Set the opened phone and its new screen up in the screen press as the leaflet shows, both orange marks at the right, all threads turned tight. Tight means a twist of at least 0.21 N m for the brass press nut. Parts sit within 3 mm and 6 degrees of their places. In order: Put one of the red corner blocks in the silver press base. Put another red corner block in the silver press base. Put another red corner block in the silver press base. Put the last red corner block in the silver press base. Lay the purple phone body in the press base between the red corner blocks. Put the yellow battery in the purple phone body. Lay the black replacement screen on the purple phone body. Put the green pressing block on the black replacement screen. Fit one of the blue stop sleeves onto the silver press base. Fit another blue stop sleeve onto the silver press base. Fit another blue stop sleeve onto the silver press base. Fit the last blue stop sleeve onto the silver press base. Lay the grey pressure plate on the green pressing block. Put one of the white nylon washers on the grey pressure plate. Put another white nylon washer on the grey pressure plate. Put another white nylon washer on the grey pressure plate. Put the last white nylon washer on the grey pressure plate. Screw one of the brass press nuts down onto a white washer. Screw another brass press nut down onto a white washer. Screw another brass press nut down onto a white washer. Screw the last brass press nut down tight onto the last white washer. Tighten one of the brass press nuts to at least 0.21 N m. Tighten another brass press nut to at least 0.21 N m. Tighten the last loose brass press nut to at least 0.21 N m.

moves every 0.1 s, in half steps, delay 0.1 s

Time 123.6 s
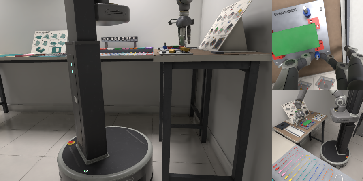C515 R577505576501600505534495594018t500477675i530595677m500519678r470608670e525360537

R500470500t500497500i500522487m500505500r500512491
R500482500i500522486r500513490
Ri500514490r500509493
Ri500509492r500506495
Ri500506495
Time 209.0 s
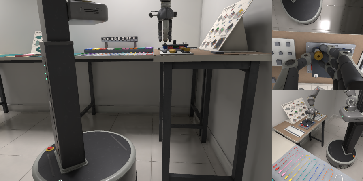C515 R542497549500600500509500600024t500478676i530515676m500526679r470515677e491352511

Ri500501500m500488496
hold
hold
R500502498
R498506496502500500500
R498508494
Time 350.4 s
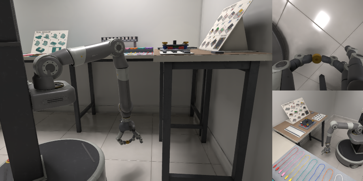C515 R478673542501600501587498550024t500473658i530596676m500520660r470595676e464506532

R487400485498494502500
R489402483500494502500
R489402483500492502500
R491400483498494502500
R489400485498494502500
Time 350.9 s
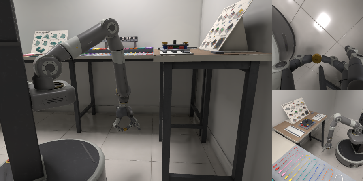C515 R475645538501600501583498555024t500473658i530596676m500520660r470595676e457479524

R489400485498494502500
R489402485498494502500
R489402485500494502500
R491400483500494502500
R491400483498492502500
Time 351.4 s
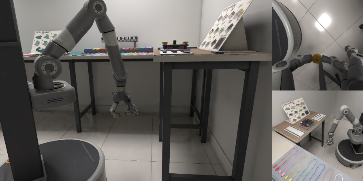C515 R471617533501600501580499560024t500473658i530596676m500520660r470595676e442456511

R489400485498494502500
R491402485500494502500
R491406485500494502500
R493426490498496502500
R494450494498496502500
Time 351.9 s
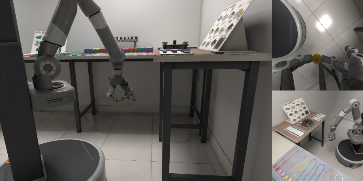C515 R468590529500600501576499565024t500473658i530596676m500520660r470595676e421440495

R500476498
R502492500
hold
hold
hold
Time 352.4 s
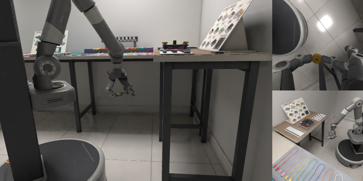C515 R467583528500600500575500567024t500473658i530596676m500520660r470595676e416437492

R500496500
R500490500e500490498
R500484500e502482498
R500478500e502476500
R500472500e500472502
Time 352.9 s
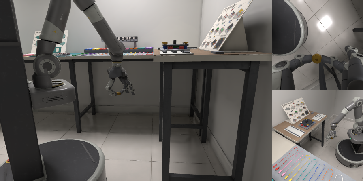C515 R468580528500600500575500566024t500473658i530596676m500520660r470595676e416435492

R500466500e500466500
R500460500e500462498
R500456500e496458498
R500450500e492458498
R500456500e496458498
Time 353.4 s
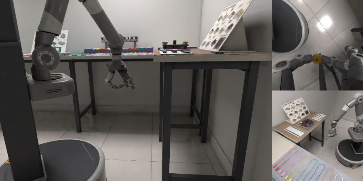C515 R467569528500600500575500566024t500473658i530596676m500520660r470595676e416426491

R500460500e500460500
R500462500e500460500
R500460500e500460500
R500460500e500460500
R500460500e500460500
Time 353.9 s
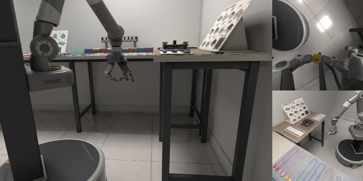C515 R467558528500600500575500566024t500473658i530596676m500520660r470595676e415414491

R500458500e498460500
R500460500e500460500
R500460500e500460500
R500462500e500460500
R500462500e500462500
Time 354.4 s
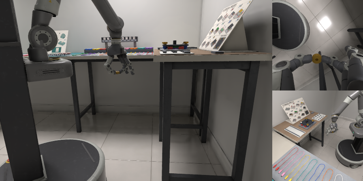C515 R467546528500600500575500566024t500473658i530596676m500520660r470595676e415403491

R500462500e500462500
R500462500e500460500
R500462500e502460500
R500462500e502460500
R500458500e498460500
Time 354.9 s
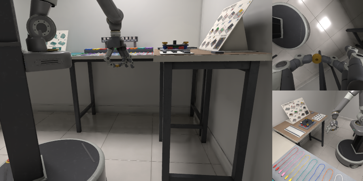C515 R467536528500600500575500566024t500473658i530596676m500520660r470595676e415392491

R500458500e498460500
R500460500e500460500
R500462500e502460500
R500462500e502460500
R500458500e498460500
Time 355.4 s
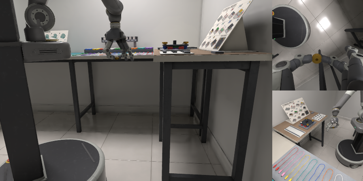C515 R467524528500600500575500566024t500473658i530596676m500520660r470595676e415381491

R500458500e498460500
R500462500e502460500
R500462500e502460500
R500458500e498460500
R500460500e500460500
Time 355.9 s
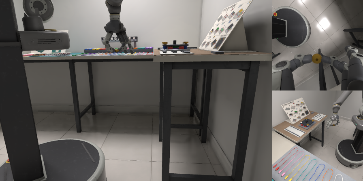C515 R467513528500600500575500566024t500473658i530596676m500520660r470595676e415370491

R500462500e502460500
R500458500e498460500
R500458500e498460500
R500462500e500460500
R500462500e500462500
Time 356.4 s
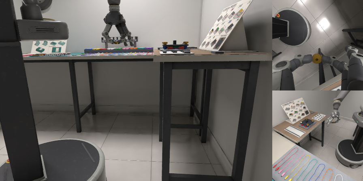C515 R467502528500600500575500566024t500473658i530596676m500520660r470595676e415359491

R500462500e500462500
R500460500e500460500
R500458500e500460500
R500460500e500460500
R500464500e502462500
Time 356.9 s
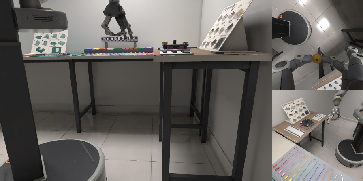C515 R467491528500600500575500566024t500473658i530596676m500520660r470595676e415348491

R500468500e504464502
R500472500e508464504
R500480500e506472502
R500486498t500505499i500499500m500491495e502484500
R500492498e498492498
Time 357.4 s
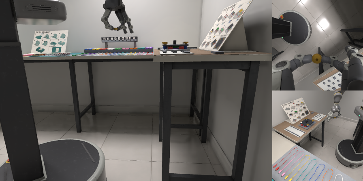C515 R467484528500600500575500566024t500473658i530596676m500520660r470595676e416338492

hold
hold
hold
B508500500
B521500500
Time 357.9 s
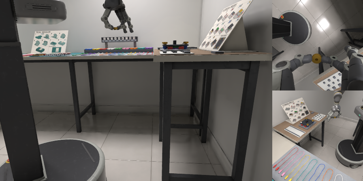C515 R468483528500600500575500566024t500472658i530595676m500520659r470595676e416337492

B534500501
B545500501
B554500502
B558500502
R502500502 B558500502
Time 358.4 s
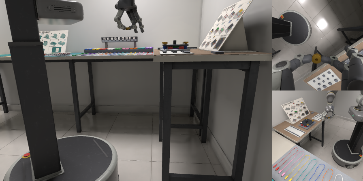C515 R487483541500600500574500567024t500472658i530595676m500520659r470595676e433337503

B555500501
B548500501
B537500501
B524500501
Rm500492497 B510500500
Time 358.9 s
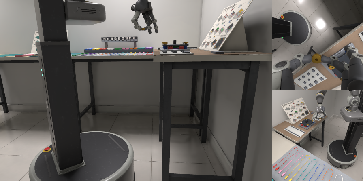C515 R509483556499600500574501567024t500472658i530595676m500520659r470595676e457337519

hold
hold
hold
hold
R520502503500492500500
